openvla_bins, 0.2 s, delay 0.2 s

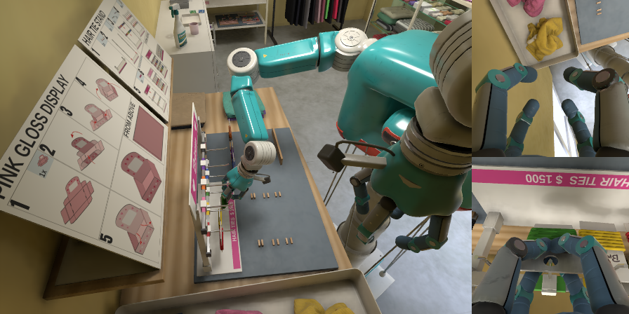R -26 121 888, -43 62 66, -56 38 -73, 2, tips 0 -7 122, 7 0 119, 0 9 120, -8 0 122. L 187 84 341, 3 69 72, -57 -59 58, 42, tips 0 28 123, 28 0 123, 0 -28 123, -28 0 123. Base. Camera 861, -3 -69 -72

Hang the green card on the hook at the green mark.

122 129 128 126 119 137 0 128 128 128 128 128 128 127 128 128 128 128 128 128 128 128 128 128 128 85 128 128 128 128 128 128 128 128 128 128 128 128 128 128 128
